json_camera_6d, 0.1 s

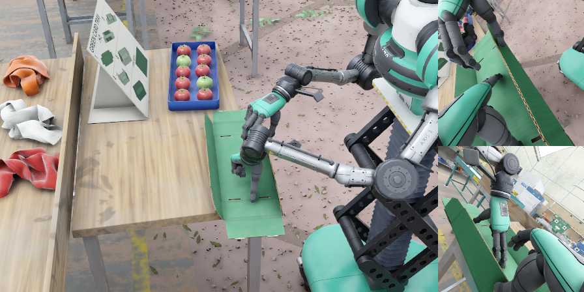R 111 -19 1542, -28 89 35, -70 6 -71, 70, tips 17 2 124, 23 87 125, 6 87 125, -10 40 66, -21 39 60. L 86 110 1487, -4 88 47, 12 47 -87, 96, tips 11 13 122, 27 -144 96, 1 -157 98, -10 -37 59, -21 -37 54. Base. Camera 1003, -2 -79 -61
{"right": {"position": [0.111, -0.019, 1.542], "rotation": [0.659, 0.447, -0.605, -0.697, 0.061, -0.714], "gripper": 0.070, "thumb": [0.017, 0.002, 0.124], "index": [0.023, 0.087, 0.125], "middle": [0.006, 0.087, 0.125], "ring": [-0.010, 0.040, 0.066], "little": [-0.021, 0.039, 0.060]}, "left": {"position": [0.086, 0.110, 1.487], "rotation": [0.992, -0.023, 0.124, 0.120, 0.474, -0.872], "gripper": 0.096, "thumb": [0.011, 0.013, 0.122], "index": [0.027, -0.144, 0.096], "middle": [0.001, -0.157, 0.098], "ring": [-0.010, -0.037, 0.059], "little": [-0.021, -0.037, 0.054]}, "base": [0.000, 0.000, 0.000]}

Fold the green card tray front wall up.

{"right": {"position": [0.086, -0.010, 1.550], "rotation": [0.636, 0.466, -0.615, -0.717, 0.062, -0.695], "gripper": 0.054, "thumb": [0.013, 0.014, 0.124], "index": [0.023, 0.087, 0.126], "middle": [0.006, 0.087, 0.125], "ring": [-0.011, 0.040, 0.066], "little": [-0.021, 0.039, 0.059]}, "left": {"position": [0.089, 0.124, 1.492], "rotation": [0.994, -0.038, 0.104, 0.110, 0.423, -0.899], "gripper": 0.096, "thumb": [0.015, 0.011, 0.123], "index": [0.025, -0.136, 0.105], "middle": [0.010, -0.144, 0.111], "ring": [-0.010, -0.038, 0.059], "little": [-0.021, -0.037, 0.054]}, "base": [0.000, 0.000, 0.000]}
